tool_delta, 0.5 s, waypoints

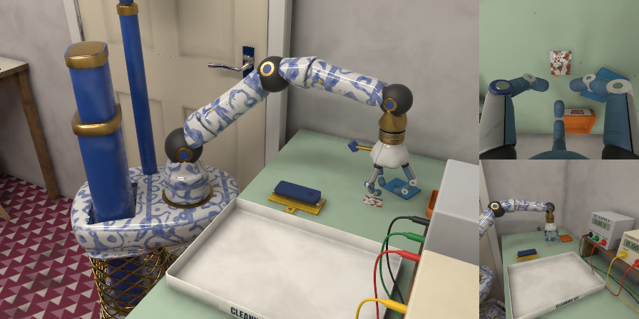R 369 654 910, 6 100 -4, 85 -3 53, 37, tips 0 -26 132, 23 13 133, -23 13 133. Base. Camera 698, 0 52 85, 100 1 0

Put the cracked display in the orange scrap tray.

R498504509499499500499t500500500i500500500m500500500 B500500500
